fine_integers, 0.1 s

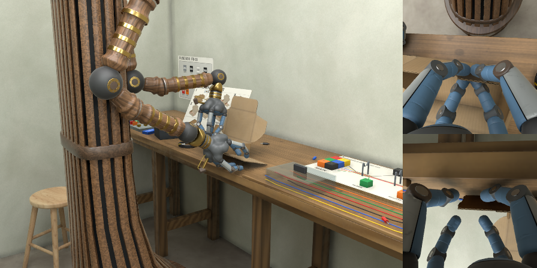R 434 -189 44, 85 -5 -53, 40 72 57, 58, tips 0 -39 179, 38 0 179, 0 38 179, -39 0 179. L 452 71 94, -31 -19 -93, -75 65 11, 3, tips 0 14 177, 14 2 176, 1 -9 178, -9 1 178. Base. Camera -646 -1663 594, 51 83 -23, 85 -52 -1
43401,-18918,4415,8394,19835,3985,5768,0,-3892,17887,3817,44,17875,5,3837,17866,-3877,35,17869,45208,7057,9369,11754,-25092,639,334,0,1434,17741,1374,207,17612,116,-861,17764,-889,113,17772,0,0,0

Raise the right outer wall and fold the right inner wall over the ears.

45714,-18878,4353,8403,19870,3977,5806,0,-3867,17884,3796,44,17869,3,3832,17875,-3908,35,17880,45198,6947,9307,11752,-25126,557,0,-400,-370,16635,-25,-1193,16813,119,2336,15266,2705,1168,14767,6,-15,-2
